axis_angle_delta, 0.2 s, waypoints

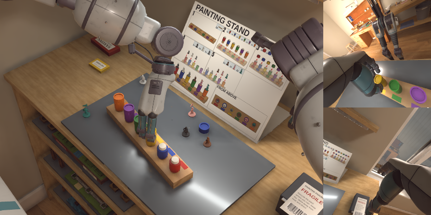R 705 -207 401, 12 1 -99, 99 -10 12, 119, tips 21 -14 152, 30 130 154, 6 130 155. L 568 180 109, 0 1 -100, 78 63 1, 38, tips 22 -29 153, 33 -87 154, 9 -87 154. Camera 55 -473 997, 46 55 -70, 76 -64 0

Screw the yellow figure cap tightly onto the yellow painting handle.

right position: 0.0 0.0 -0.1; thumb: 0.0 0.0 0.0; index: 0.0 0.0 0.0; middle: 0.0 0.0 0.0
left position: -0.1 0.0 0.0; rotation: -0.02 0.00 1.00 30.0; gripper: 3.8; thumb: 0.0 0.0 0.0; index: 0.0 -0.1 0.0; middle: 0.0 0.0 0.0
